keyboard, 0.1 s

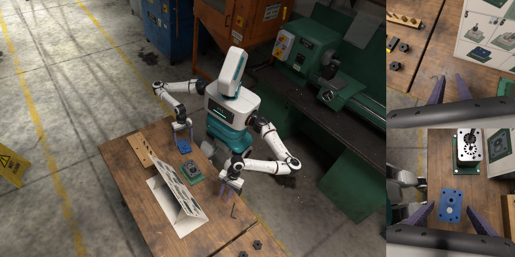R -6 1372 1096, 11 97 -24, -92 0 -40, 102. L 224 1311 650, -17 94 -29, -86 0 52, 32. Base. Camera 2310, 3 75 66, 100 -4 0

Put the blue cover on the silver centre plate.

R> z3
